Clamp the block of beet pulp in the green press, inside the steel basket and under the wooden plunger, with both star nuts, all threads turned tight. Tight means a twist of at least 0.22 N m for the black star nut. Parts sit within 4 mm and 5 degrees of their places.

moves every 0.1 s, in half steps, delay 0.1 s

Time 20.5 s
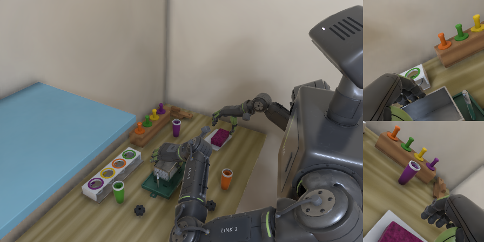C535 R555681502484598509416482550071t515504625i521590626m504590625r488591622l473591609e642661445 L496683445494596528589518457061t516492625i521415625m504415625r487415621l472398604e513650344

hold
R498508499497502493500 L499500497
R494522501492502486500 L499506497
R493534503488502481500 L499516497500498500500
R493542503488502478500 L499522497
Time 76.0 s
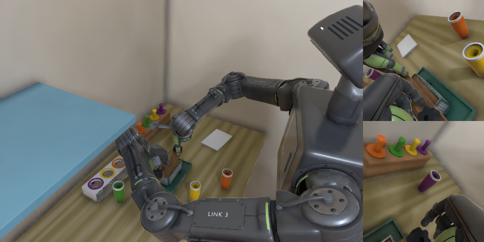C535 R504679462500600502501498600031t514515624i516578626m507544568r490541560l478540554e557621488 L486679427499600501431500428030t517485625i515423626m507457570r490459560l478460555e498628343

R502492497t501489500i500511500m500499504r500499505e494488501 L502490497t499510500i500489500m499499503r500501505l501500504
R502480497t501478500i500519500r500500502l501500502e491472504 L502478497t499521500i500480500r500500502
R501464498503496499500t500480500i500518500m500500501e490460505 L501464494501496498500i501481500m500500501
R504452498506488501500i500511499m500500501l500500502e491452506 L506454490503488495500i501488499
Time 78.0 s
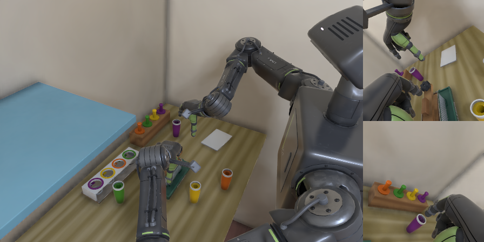C535 R511651465487597521452475584062t515494625i515599625m506544574r490540566l478540559e566590497 L500658413506597524477525406062t515506624i515401626m506457574r490460566l479461559e497632306

hold
hold
hold
hold
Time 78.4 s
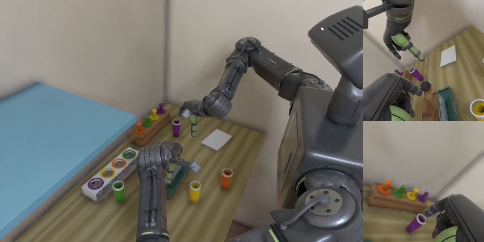C535 R511651465487597521453475584062t515494625i515599625m506544574r490540566l478540559e566590497 L500658413506597524477525406062t515506624i515401626m506457574r490460566l479461559e497632306

hold
hold
hold
hold
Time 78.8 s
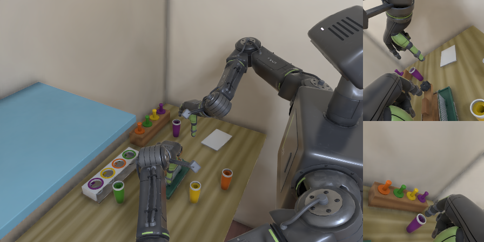C535 R511651465487597521453475584062t515494625i515599625m506544574r490540566l478540559e566590497 L500658413506597524477525406062t515506624i515401626m506457574r490460566l479461559e497632306

done
